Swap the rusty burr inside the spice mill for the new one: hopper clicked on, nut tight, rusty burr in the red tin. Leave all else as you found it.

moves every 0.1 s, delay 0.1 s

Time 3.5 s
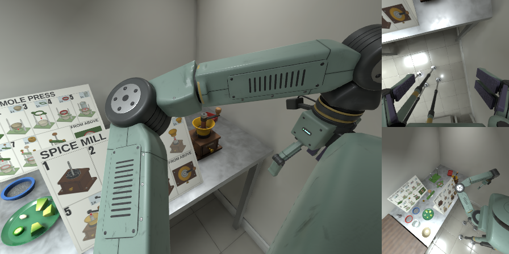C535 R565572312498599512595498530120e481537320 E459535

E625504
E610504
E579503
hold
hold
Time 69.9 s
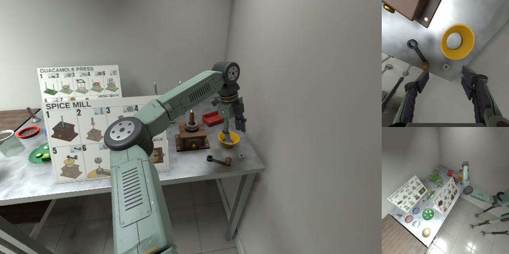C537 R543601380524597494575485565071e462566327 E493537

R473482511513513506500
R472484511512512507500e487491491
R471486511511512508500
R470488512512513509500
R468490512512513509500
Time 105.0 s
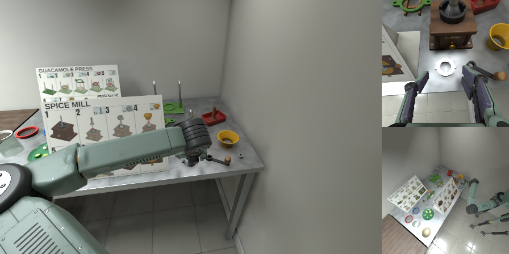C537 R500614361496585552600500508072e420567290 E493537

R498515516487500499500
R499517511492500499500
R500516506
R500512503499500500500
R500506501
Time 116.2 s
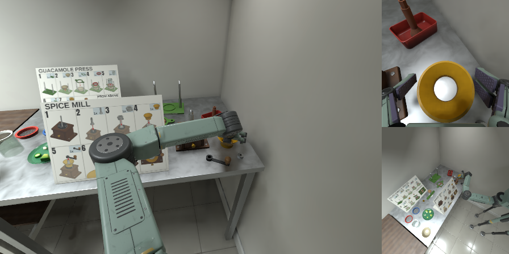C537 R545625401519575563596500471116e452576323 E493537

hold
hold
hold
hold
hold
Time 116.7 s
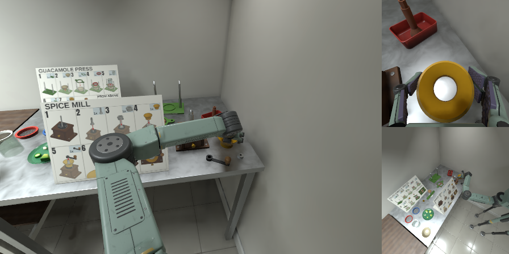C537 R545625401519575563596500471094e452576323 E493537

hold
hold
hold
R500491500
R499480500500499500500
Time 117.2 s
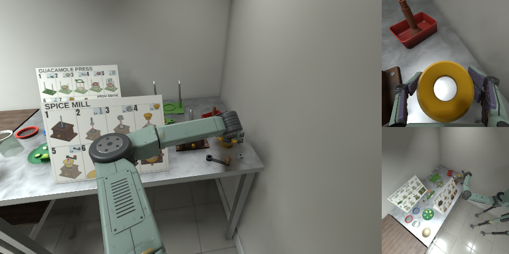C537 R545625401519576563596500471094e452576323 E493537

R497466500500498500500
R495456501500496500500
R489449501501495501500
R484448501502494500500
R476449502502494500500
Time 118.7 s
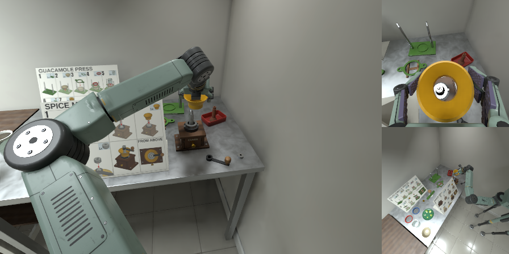C537 R505574404502570571600500496094e435554305 E493537

R495528500500499500500
R499535500
R500538500
R500531500
R501522500
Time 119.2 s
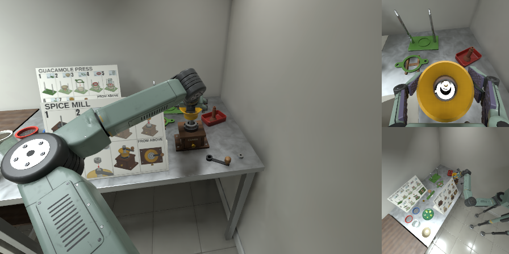C537 R501589404501570572600500498094e431561303 E493537

R500510499
R500504499
hold
hold
R501503501
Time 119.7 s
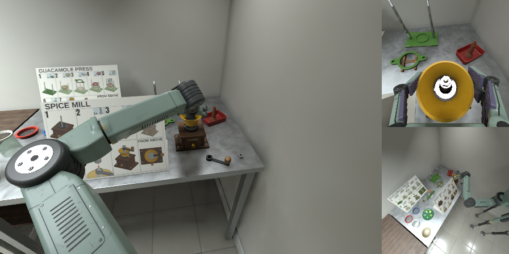C537 R501595404501570572600500498094e430564304 E493537

R501505501
R500505501
R500503500
R500501500
R500501501
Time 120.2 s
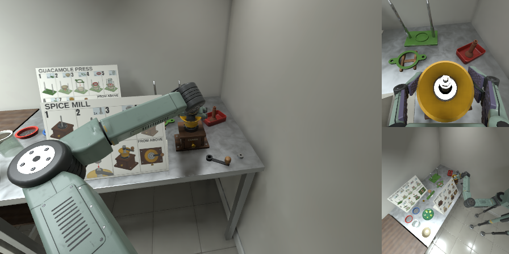C537 R501597404501570572600500498094e430565304 E493537

R500501502
R500501502
hold
R500500502499500500500
R500501502497500500500
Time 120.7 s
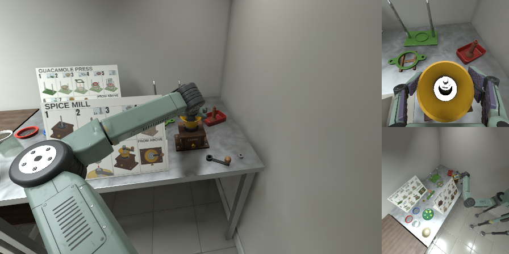C537 R501597405501570572600500498094e431566304 E493537

R501501502496500500500
R500501501496500500500
R500501501496500500500
R500503500
R500503500498500500500
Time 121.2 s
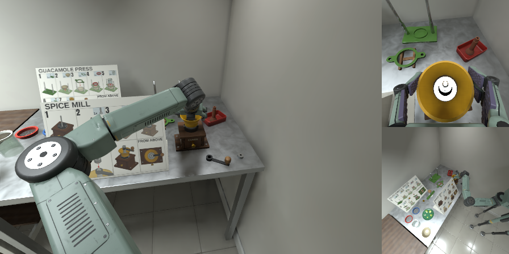C537 R501598406501575566600500498094e433565306 E493537

R500503500
hold
hold
hold
R500501499
R500503500
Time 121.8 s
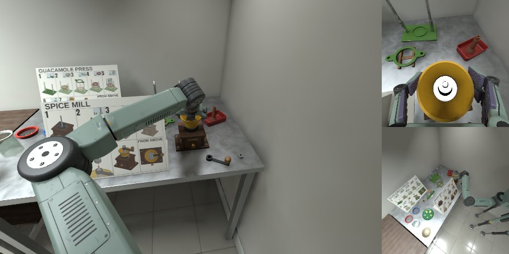C537 R501599406501576565600500498094e433565306 E493537

R500503500
R500502500500500500518
hold
hold
hold
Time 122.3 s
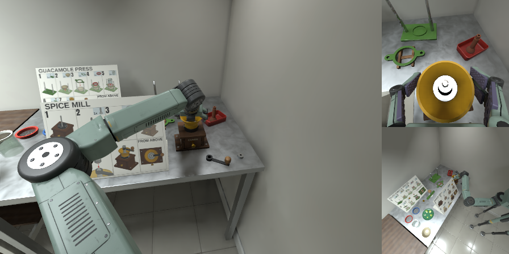C537 R501600405502576565600500498104e433565306 E493537

hold
hold
R500499500
R500493498500500498500
R499487497499500497500
R499481495499500496500
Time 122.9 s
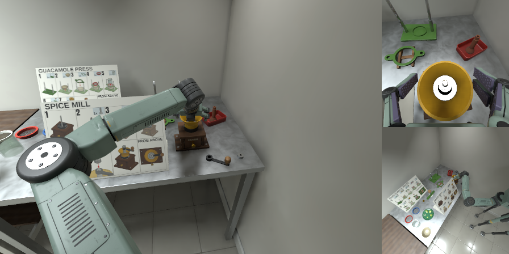C537 R501598405503576565600498498112e432565306 E493537

R499478494498500495500
R499480494499500495500
R499485496499500496500
R500493498
hold
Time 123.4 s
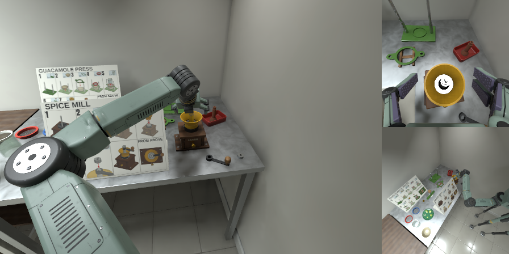C537 R501589403508577564600491498112e431563304 E493537

hold
R500500500500500500469
hold
hold
hold
hold
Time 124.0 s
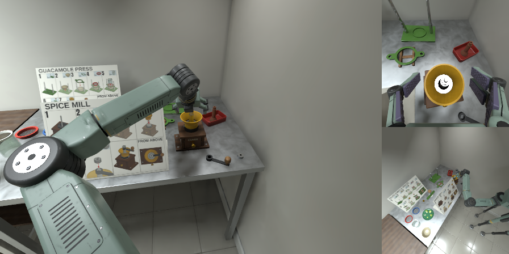C537 R501589402508577564600491498100e431563304 E493537

hold
hold
hold
R500501500
R500506500
R500510500
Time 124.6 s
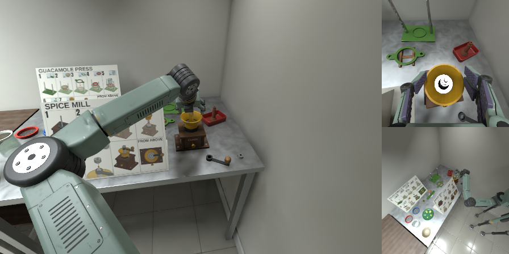C537 R501589402508577564600491498081e431563304 E493537

R500512500
R500511501
R500512501
R500515501
R500515501
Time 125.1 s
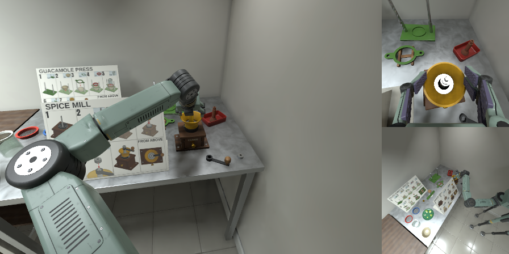C536 R501592403509576565600491497081e430565304 E493537

R500513501498500500505
R500506501
R500499501
R501491500
R501486499499500500497
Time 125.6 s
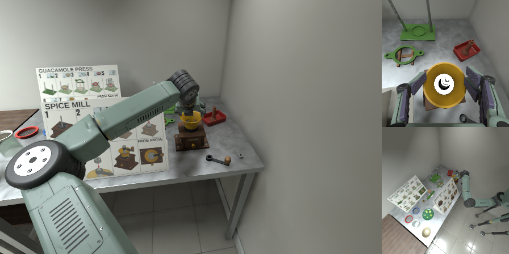C537 R501592403509576564600491497086e430565303 E493537

R500489499
hold
hold
hold
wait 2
R503496496499498499503
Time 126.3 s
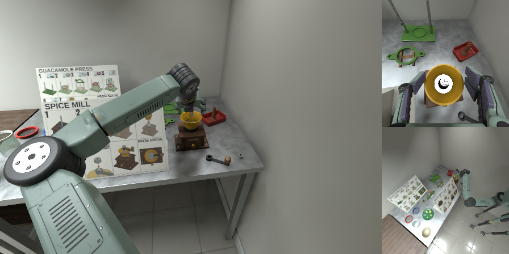C537 R501589402509577563600491498085e431562304 E493537

R507493490497495497500
R514492482493491495500
R518495475489488492460
R520499472487484491460
R519503472486482490460
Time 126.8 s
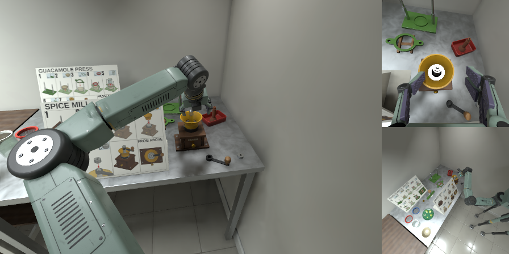C537 R507586394507583555598483513084e433559305 E493537

R519508474485480491463
R517512475485479491500
R515515479486479493500
R514519480485479493500
R511522483485479495500
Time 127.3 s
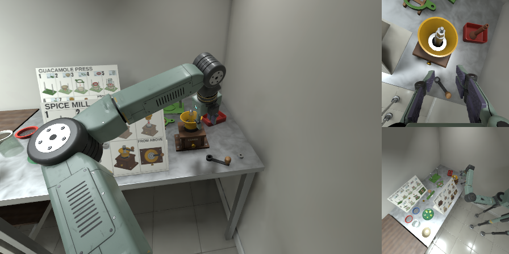C537 R516591381504594535582477552044e440556310 E493537

R509525486486478496500
R508529488486477497500
R507531490487478497500
R505533492487479498500
R503535494488481499500
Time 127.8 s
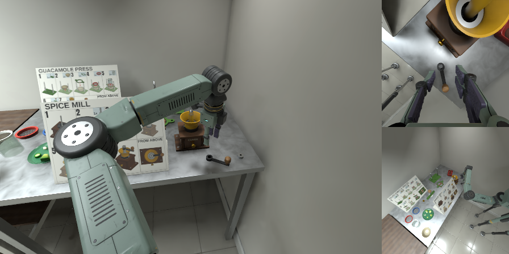C537 R520606375501599512553489584044e445559316 E493537

R502530496491486500500
R501522498495491501500
R501511499498495500500
R500503500499498500500
R499500500
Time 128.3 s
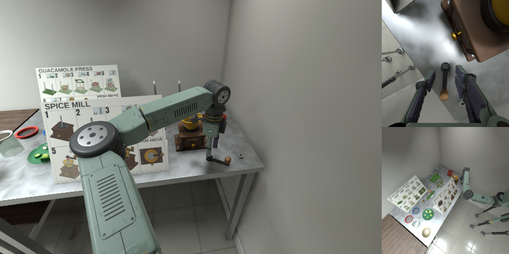C537 R521617373500600500536500593044e448565319 E493537

hold
R500502500
R500508500
R500516500500501500500
R500522501
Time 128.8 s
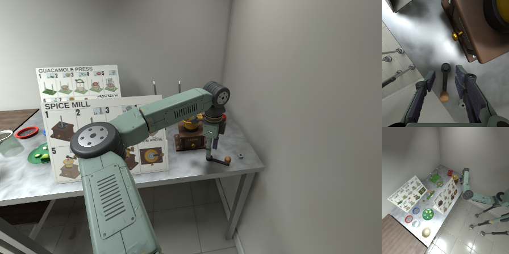C537 R521619373500600500536500593044e448565319 E493537

R500523501
R500519500
R500512500
R500506500
R500502500
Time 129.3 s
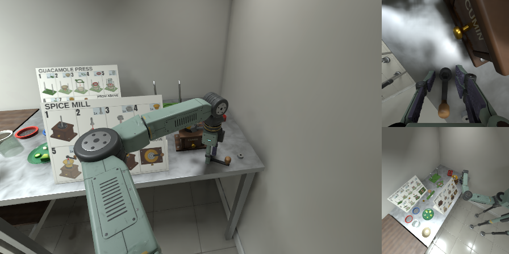C537 R521628373500600500537500593044e448570320 E493537

hold
R500500500500501500468
hold
hold
hold
hold
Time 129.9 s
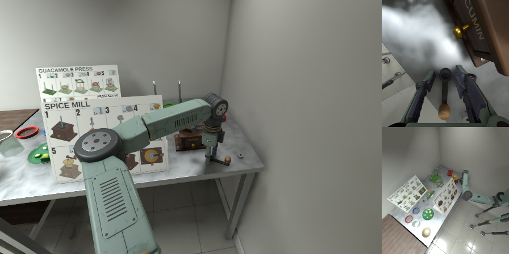C537 R521629373500600500538500593044e448570320 E493537

hold
hold
hold
hold
hold
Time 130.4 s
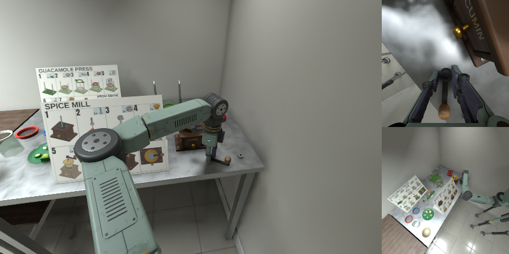C537 R521629373500600500538500593026e448570320 E493537

hold
hold
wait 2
R500491500500499500500
R499481500500498500500
R499468501500495501500
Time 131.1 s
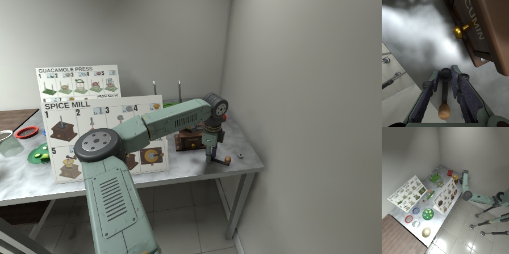C537 R521628373500600500537500593025e448570320 E493537

R498460502499492502500
R498452504499487504500
R495450507499484505500e516472503
R493448511499481506500e520473504
R490449516499480507500e523471503
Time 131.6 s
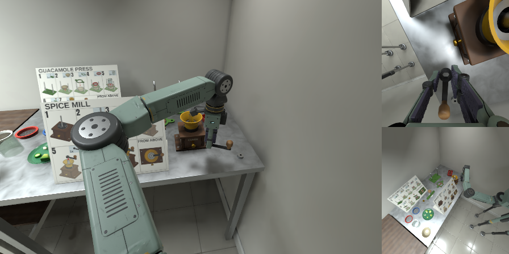C537 R519607375495600499520502598025e452558320 E493537

R487454520500480507500
R484457526500479507500
R480464531501480507500
R477471536502482507500
R477483537502486506500
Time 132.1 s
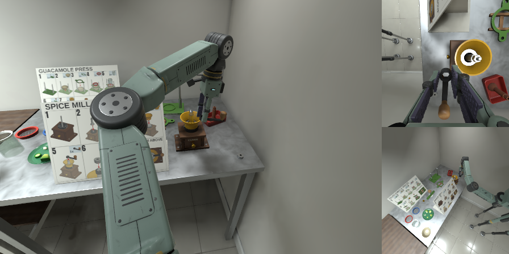C537 R512583387485599494483504598025e466545322 E493537

R479494534502489505500
R485503525502493504500
R491508515501496503500
R495507507
hold
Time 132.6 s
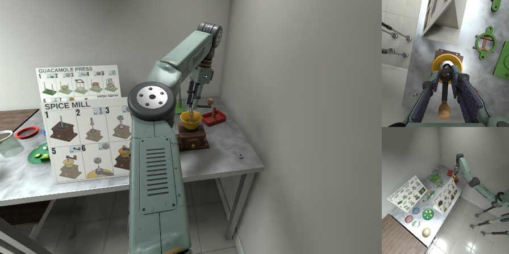C537 R503579401479597492465500593025e480545327 E493537

hold
hold
R500505500501499499500
R500510500
R500512500
